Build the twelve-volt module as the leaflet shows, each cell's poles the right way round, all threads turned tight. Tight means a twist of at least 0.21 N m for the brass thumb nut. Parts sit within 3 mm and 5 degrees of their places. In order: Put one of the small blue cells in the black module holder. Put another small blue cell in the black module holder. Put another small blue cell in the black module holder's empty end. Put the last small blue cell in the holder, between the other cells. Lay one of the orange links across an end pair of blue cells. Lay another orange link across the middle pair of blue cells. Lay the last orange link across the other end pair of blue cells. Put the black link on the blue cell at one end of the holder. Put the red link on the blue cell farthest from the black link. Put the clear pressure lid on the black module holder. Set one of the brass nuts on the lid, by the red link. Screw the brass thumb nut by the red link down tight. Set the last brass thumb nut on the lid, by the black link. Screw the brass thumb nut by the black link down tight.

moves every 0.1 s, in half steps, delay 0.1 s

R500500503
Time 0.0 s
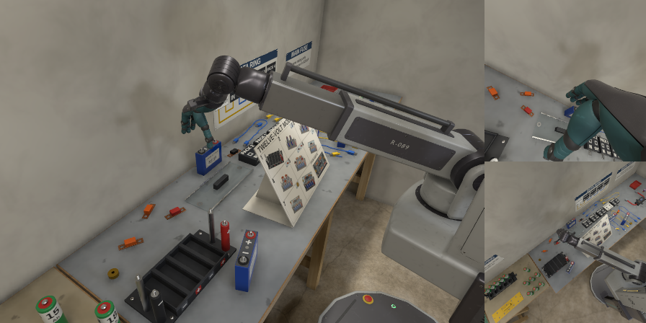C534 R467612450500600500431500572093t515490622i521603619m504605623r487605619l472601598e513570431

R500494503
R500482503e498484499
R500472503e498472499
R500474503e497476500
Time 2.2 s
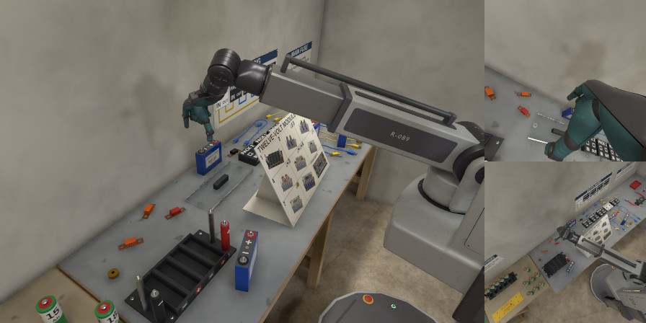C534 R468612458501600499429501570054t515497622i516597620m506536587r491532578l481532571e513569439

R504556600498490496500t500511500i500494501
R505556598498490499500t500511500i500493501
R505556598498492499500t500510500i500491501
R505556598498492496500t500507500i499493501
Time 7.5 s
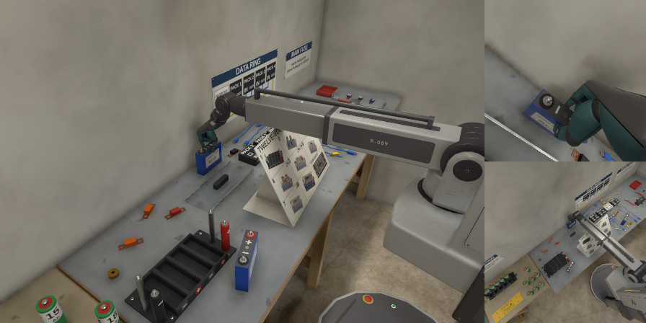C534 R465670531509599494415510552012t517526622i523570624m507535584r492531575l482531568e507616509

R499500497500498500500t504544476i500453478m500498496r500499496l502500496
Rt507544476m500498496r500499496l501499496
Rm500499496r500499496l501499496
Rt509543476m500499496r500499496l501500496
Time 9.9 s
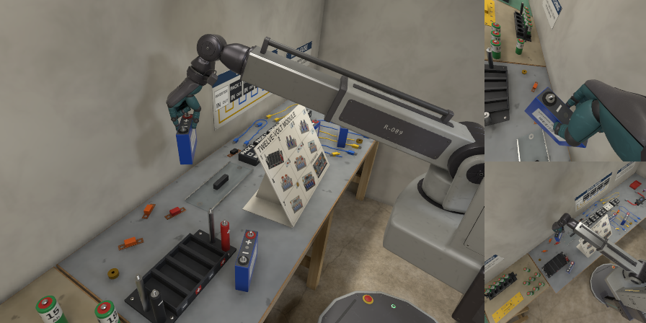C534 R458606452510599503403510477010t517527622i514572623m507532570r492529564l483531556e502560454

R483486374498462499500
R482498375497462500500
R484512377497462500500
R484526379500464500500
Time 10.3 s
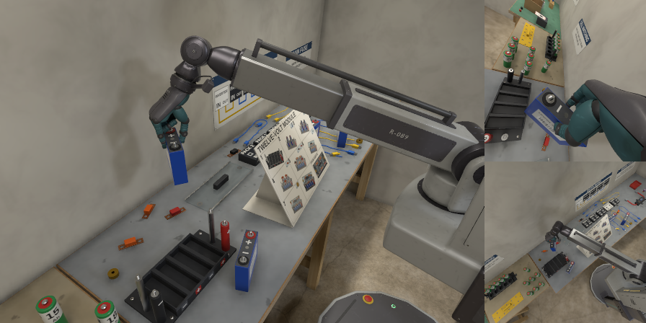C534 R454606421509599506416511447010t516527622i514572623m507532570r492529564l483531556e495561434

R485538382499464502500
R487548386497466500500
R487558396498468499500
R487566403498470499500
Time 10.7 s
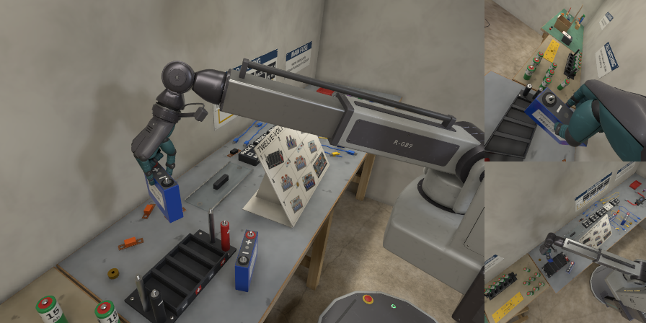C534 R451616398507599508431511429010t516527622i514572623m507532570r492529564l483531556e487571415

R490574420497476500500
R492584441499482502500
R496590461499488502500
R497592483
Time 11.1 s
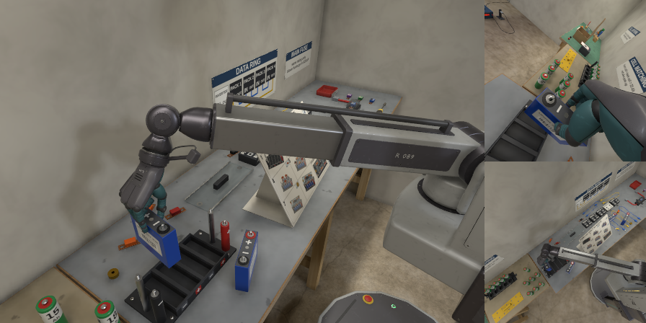C534 R448638380506599509445511417010t515527622i514572623m507532570r492529564l483531556e483587404

R500588497
R500576503500500500500
R500554503
R502524501
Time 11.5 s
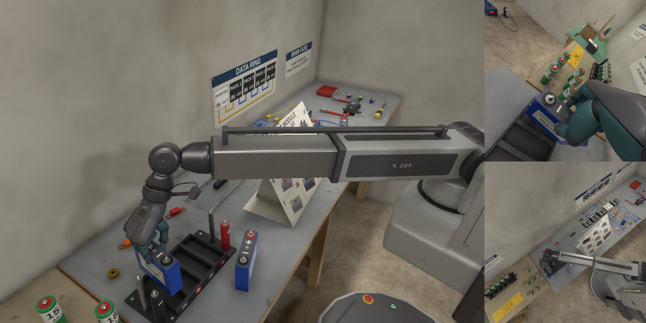C534 R448655379506599509445511417010t515527622i514572623m507532570r492529564l483531556e482603404

R502502501t504540478i510450477
hold
hold
hold
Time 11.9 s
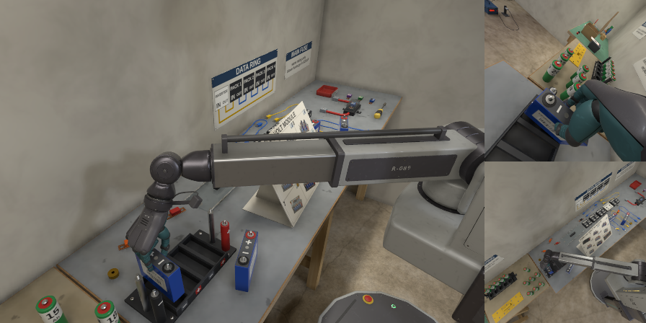C534 R448657379506599509445511417009t514528622i515572623m507532570r492529564l483531556e482604404

hold
hold
R500492503
R500490503
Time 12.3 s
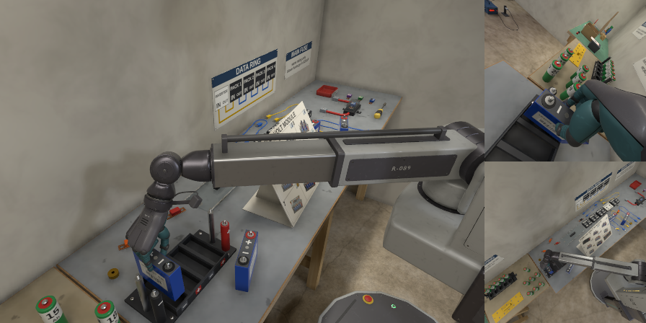C534 R448657379506599509445511417009t513528621i515572623m507532570r492529564l483531556e482604404

hold
hold
hold
R502502501500496500500
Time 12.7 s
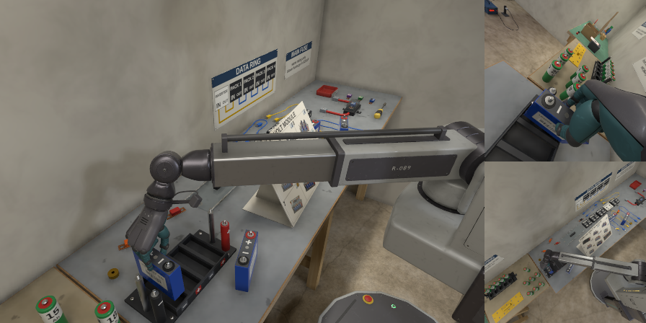C534 R448657379506599509445511417009t513528621i515572623m507532570r492529564l483531556e482604404

R501508498500494500500
R500506500499496502500
R502498501499498502500
hold
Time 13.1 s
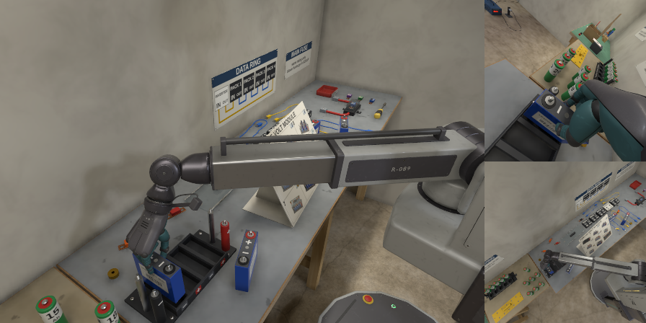C534 R448659379505599509448510415009t513528621i515572623m507532570r492529564l483531556e482606404

hold
Rt507540479
hold
hold
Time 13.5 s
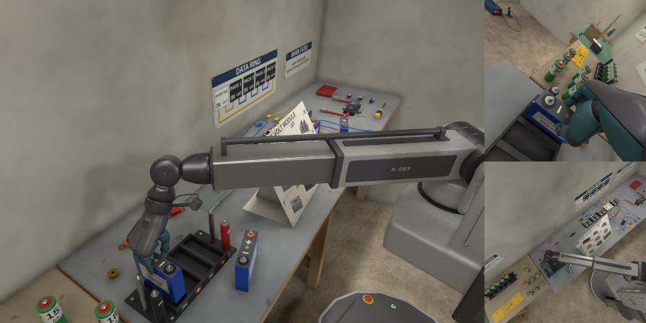C534 R448659379505599509448510415009t513528622i515572623m507532570r492529564l483531556e482606404

R500504503
R502516501498500499500
R502522501
R500522503
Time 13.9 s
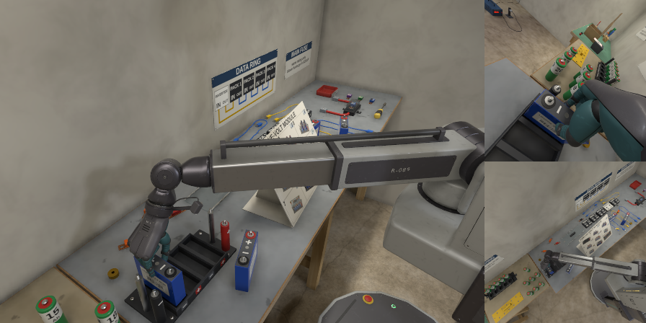C534 R448663379506599508448510415009t513528622i515572623m507532570r492529564l483531556e482610404

R500522503
R500520503t508540479i509450478
R502510501
hold
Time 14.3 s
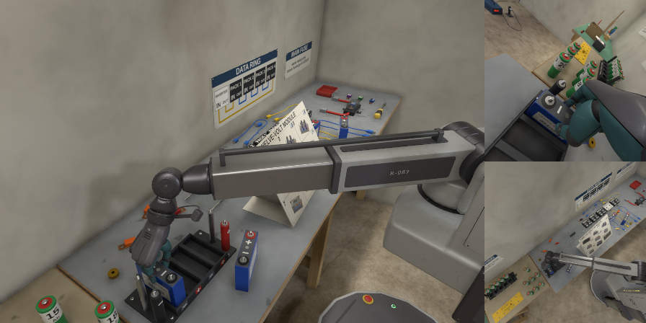C534 R448668379506600508448510415009t513528622i515572623m507532570r492529564l483531556e482614404

hold
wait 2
R503502499t504522492i503473493
R501498498t500500501i500501500r500500499l500500499
Rt501500500r500500499l501500500
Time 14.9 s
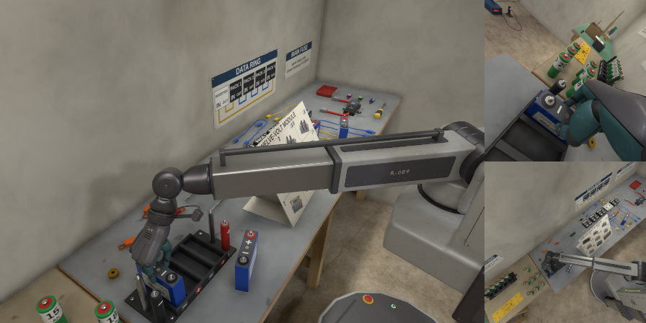C534 R448668379506600508448510415011t513526622i514571623m507532570r492529564l483531556e482614404

R500498497t501501499r500500501l500500501
Rt501502499i501502500r500500501l500500501
Rt501501499i500502500
Rt501498499i500505500m500500501
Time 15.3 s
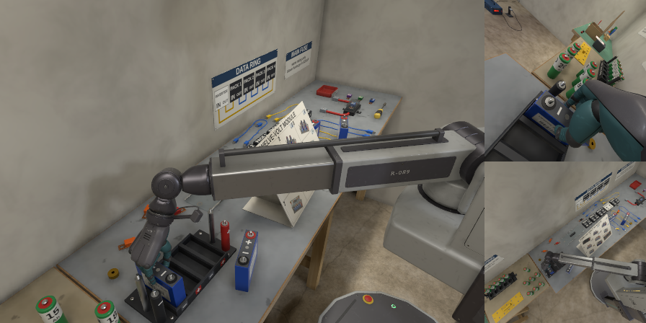C534 R448668378506600508448510415015t512523622i515574623m507532570r492529564l482531557e481614403

R499498502t502495499i500504500m500501508r500500503l500500506
Rt503496500i500501500m500502509r499501510l500500509
Rt503499500i500498500m500503510l500501510
Rm500501505r499501506l500501505
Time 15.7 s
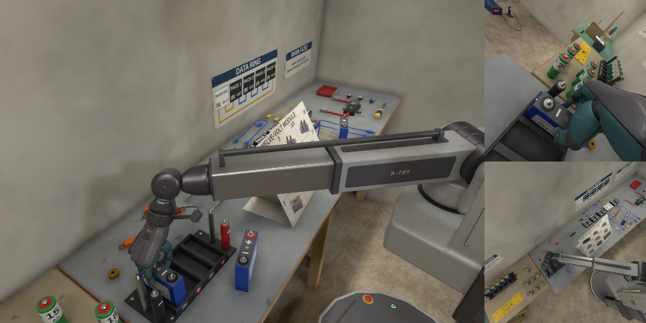C534 R448668378506600508448510415022t515518621i515577623m507534577r492529570l482531563e481614403

Rt500502500m500501503r500501503l500501502
R500500503m499501503r500501503l500501502
hold
R500500503i500499500m500501503r500501503l500500504
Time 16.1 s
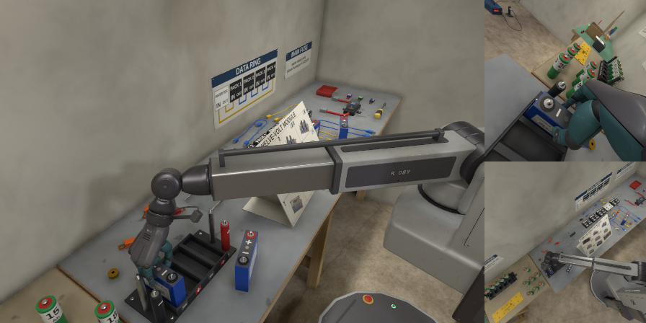C534 R448668378506600508448510415020t515519622i515575623m506535583r492531578l482532569e481614403

Rt500502501m500502504
Rt500501500m500502505
Rm500502505
R499482502t500497500i500504500m500502505
R499452502t500495500i500506500
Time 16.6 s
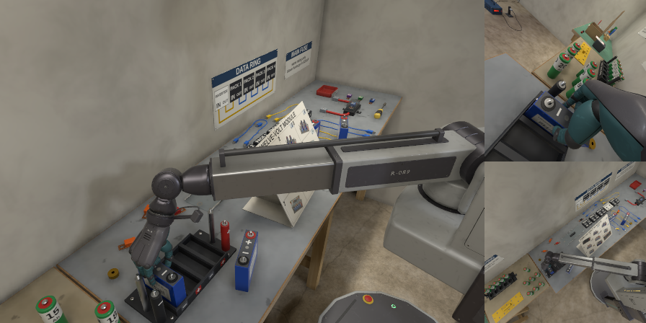C534 R448665378506600508448510415022t515519622i515576623m507537588r492531578l482532570e481613404

R505424511500502500500
R513406524500504500500m500500499
R528406544500510500500m500499498
R544416567500514500500
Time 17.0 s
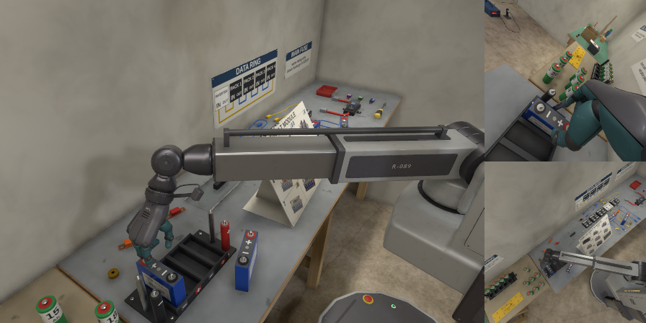C534 R451648383506600508445510417028t515516622i515580623m506537588r492531578l482532570e486597407

R553430585498518499500
R559438594498522499500
R562444599500522500500
R564448601501522498500
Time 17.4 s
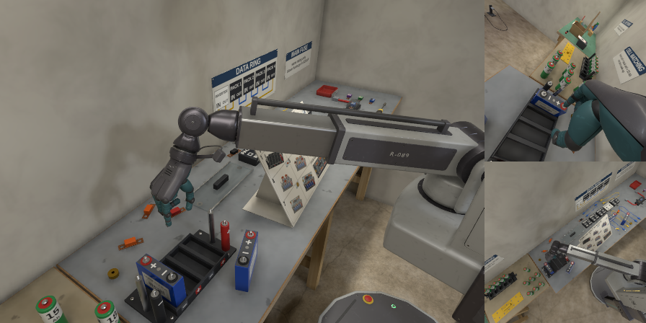C534 R466632405506600506431509428028t515515622i515580623m506537587r492531578l482532570e501585423

R562448599501522498500
R561448598500522500500
R562448599500524500500
R562448599501522498500
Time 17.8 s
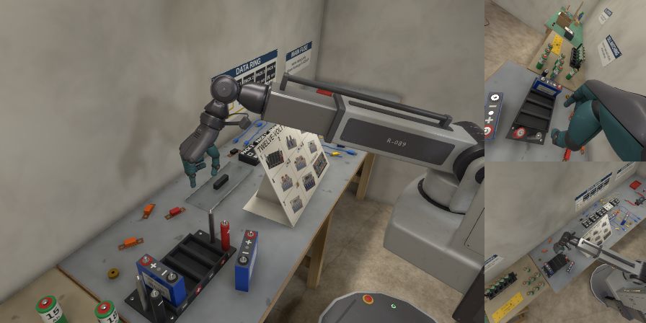C534 R479620426507600505419508441028t515515622i515580623m506537587r492531578l482532570e518576439

R561446601501522498500
R561448601501522498500
R562448599500522497500
R562448599500522497500
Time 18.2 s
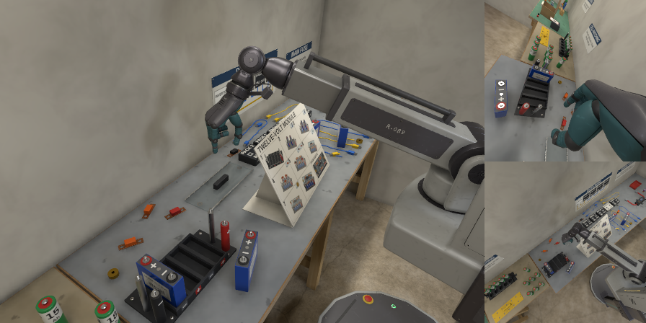C534 R491610445508600503412508454028t515515622i515580623m506537587r492531578l482532570e533566453

R563448602501524498500
R563450602502524497500
R565454603502522497500
R565460606501522498500
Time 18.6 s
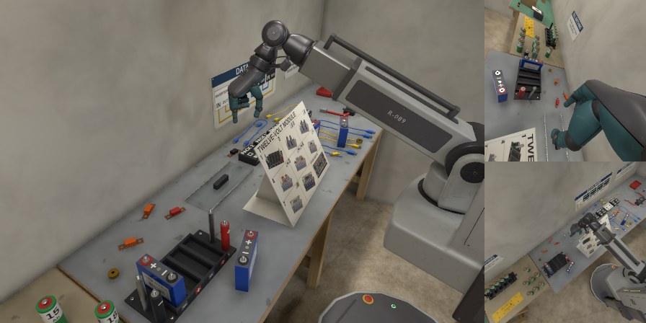C534 R505599467509600502405509470028t515515622i515580623m506537587r492531578l482532570e546557468

R567466607501524498500
R567472607501524498500
R568478608501524498500
R570484610501526498500
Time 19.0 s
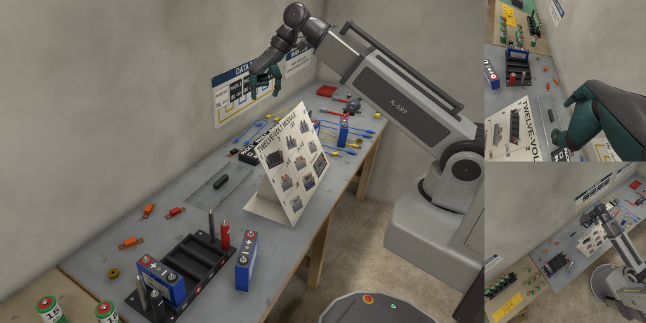C534 R520593489509600500401509488028t515515622i515580623m506537587r492531578l482532570e560552483

R569492611501526498500
R569500611501524498500
R569510611501524498500
R567520610501524498500
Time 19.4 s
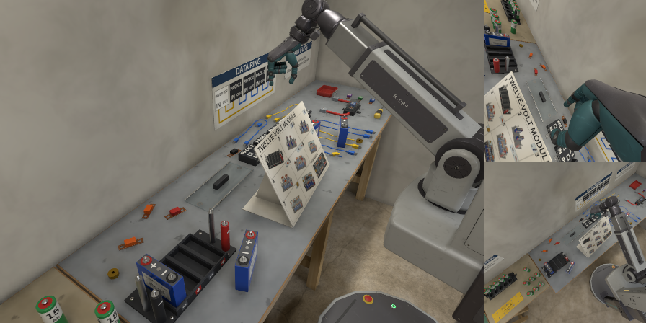C534 R535592513510600498401510506028t515515622i515580623m506537587r492531578l482532570e573551499

R565532606501524498500
R565544603501524498500
R561554598501522498500
R557564593501520498500
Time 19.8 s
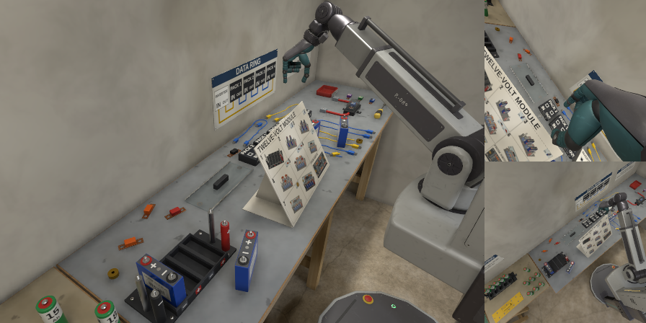C534 R549601534509599496403510524028t515515622i515580623m506537587r492531578l482532570e584558514

R553574588503520500500
R551582581503520500500
R548584578501518498500
R547588576501516498500
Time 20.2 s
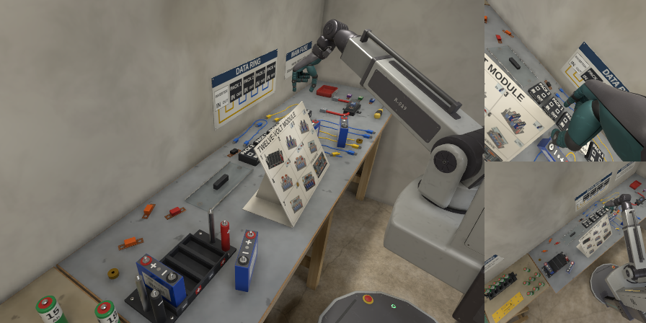C534 R561618552509599495408510538028t515515622i515580623m506537587r492531578l482532570e593572526

R547590576503516500500
R547590576503518500500
R546588574501518498500
R546590574501516498500
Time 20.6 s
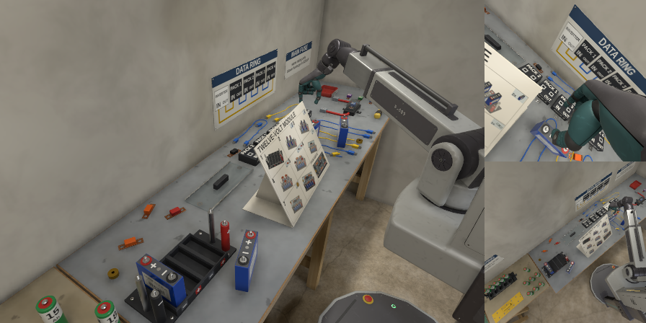C534 R571637568509599494414511549028t515515622i515580623m506537587r492531578l482532570e601588538

R542582569501514498500
R534566556503512500500
R521544536503510500500
R510520517
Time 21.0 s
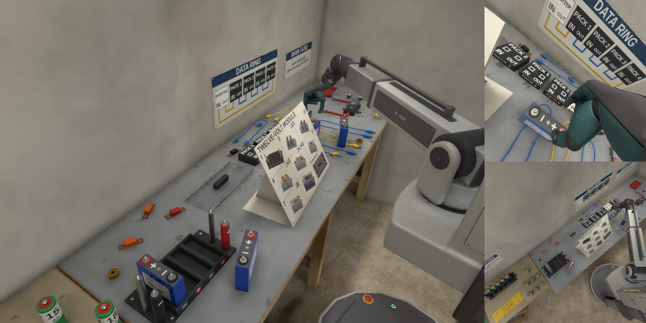C534 R579651580508599493419510557028t515515622i515580623m506537587r492531578l482532570e606600547

R501506506
R499502502
hold
hold
hold
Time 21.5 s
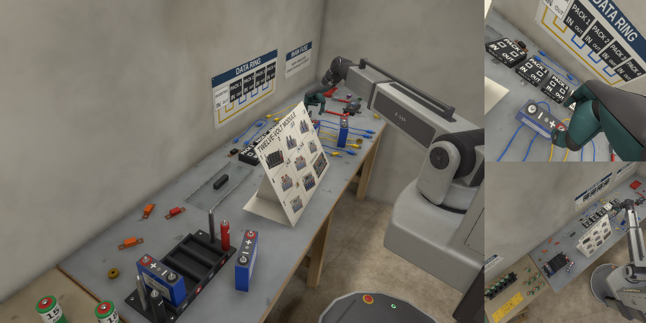C534 R579652580508599494419510558028t515515622i515580623m506537587r492531578l482532570e606600547

hold
R498502499
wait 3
R496524492
R493548485
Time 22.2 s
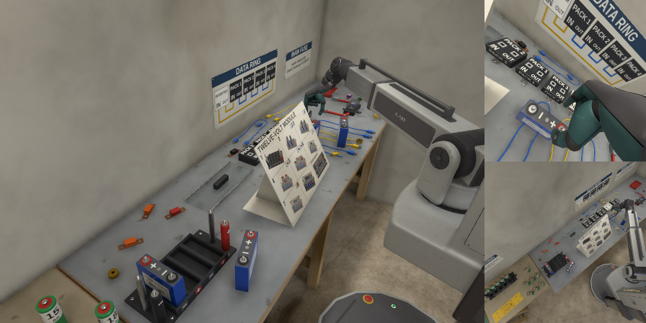C534 R579653580508599494419510558028t515515622i515580623m506537587r492531578l482532570e606602546

R494558488
R496556495
R498554499
R500544500
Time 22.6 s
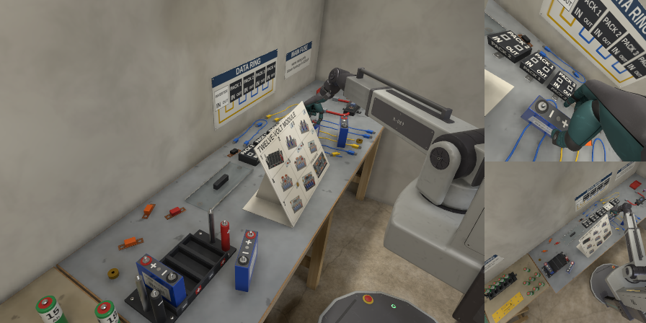C534 R578665578508599494419510558028t515515622i515580623m506537587r492531578l482532570e605613544

R500526500
R499510502
hold
hold
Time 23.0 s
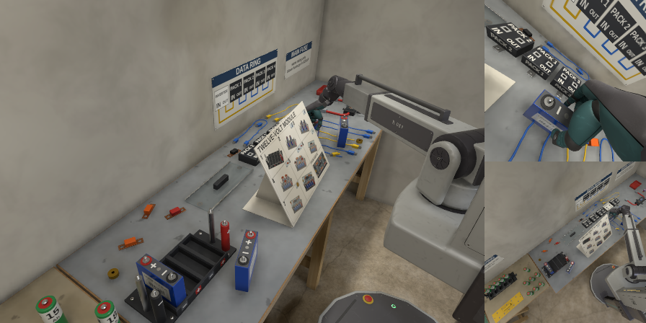C534 R578670578508599494419510558028t515515622i515580623m506537587r492531578l482532570e605616544

R500500500
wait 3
Rt500503500i500499500
Rt500505500i500497500
hold
hold
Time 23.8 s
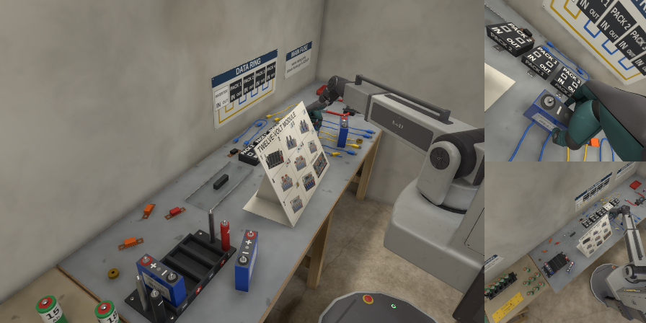C534 R578670578508599494419510558023t515519622i516578623m506537587r492531578l482532570e606616544

Ri500498500
Ri500497500
Rt500495500
Ri499495500
Ri500493500
Ri500492500
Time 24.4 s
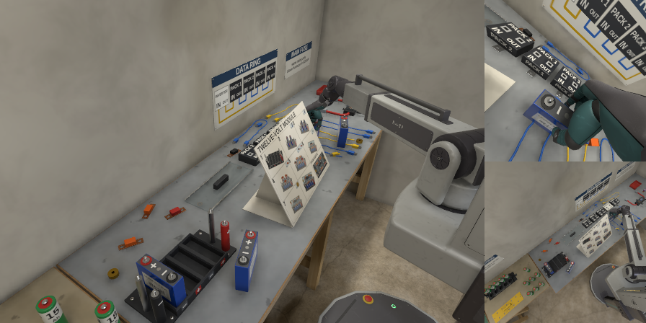C534 R578670578508599494419510558024t515516622i515574623m506536587r492531578l482532570e606616544

Rt500504499i501492499m500500499r500500499
Rt501519496i502479496m500499497r500499497l501500498
Rt503535489i506465488m500498496r500499496l502499496
Rt504543481i508456479m500498496r500499496
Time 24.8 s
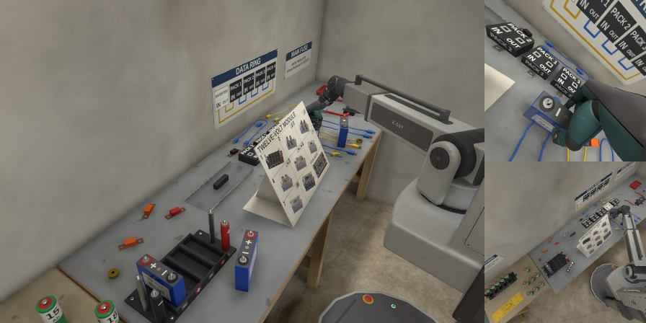C534 R578670578508599494419510558016t515520621i515567623m507536586r492531577l482532569e606616544

Rt505541482m500498496r500499496l502499496
Rt505541481i509455478m500498496r500499496l501499496
Ri509454478m500498496r500499496
Rm500499496r500499496l501499496
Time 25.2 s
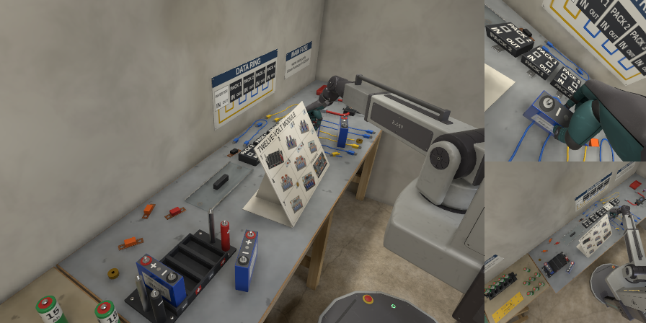C534 R578670578508599494419510558013t515523621i515567623m507534581r492530573l483530564e606616544

Ri509453477m500499496r500499496l501500497
R500484500t504538482m500499496r500499496l501500497
R500454500m500499496r500499496
R499412502m500499496r500499496l500500498
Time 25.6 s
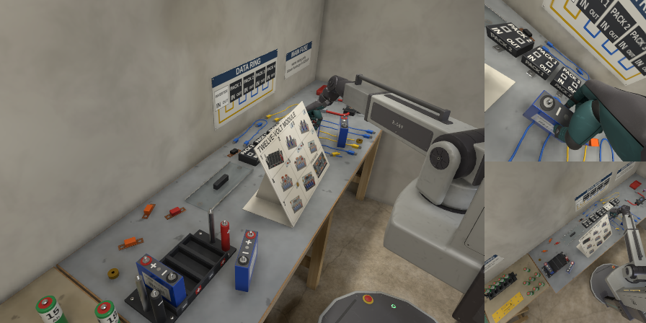C534 R578667578508599494419510558012t515524621i515568623m507532576r492528568l484530559e606613544

R499368502
R500350500t505538482m500500497r500500497l500501499
R500348500
R497352500
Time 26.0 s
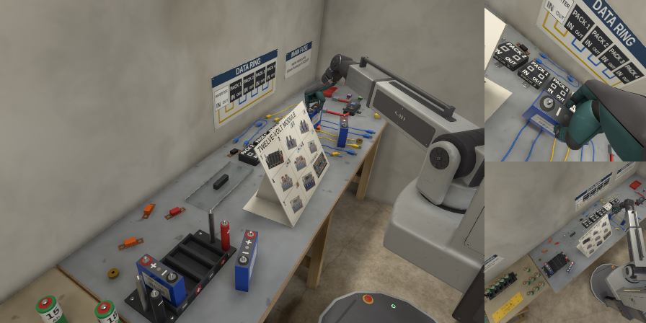C534 R578637578508599494419510558011t515524621i515568623m507532572r492528566l483530557e606588544

R497352500m500500498r500501498l500501500
R491354489498496499500
R478362468499492502500
R457382439499484502500
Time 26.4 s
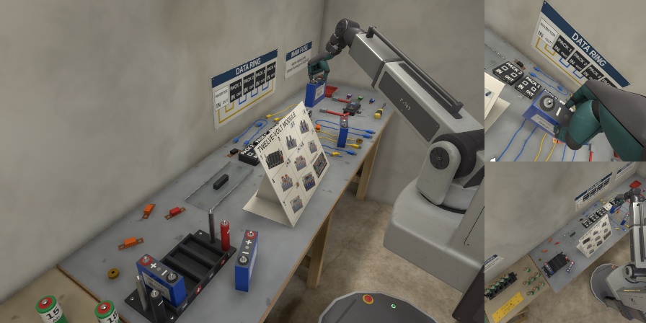C534 R577609576509599494418511556011t515524621i515568623m507532571r492529565l483531557e604561543

R437410408499476502500
R424448386499470502500
R415476373499466502500
R412494371499466502500
